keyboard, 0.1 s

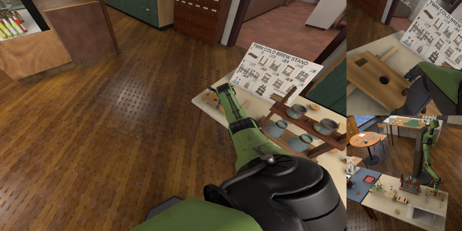R 331 669 614, 0 100 0, 73 0 68, 83, tips 19 0 124, 21 102 125, 4 93 125, -10 40 66. Base. Head -25 52. Camera 685, 0 79 61, 100 0 0

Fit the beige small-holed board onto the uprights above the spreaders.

> a1 r6 x14
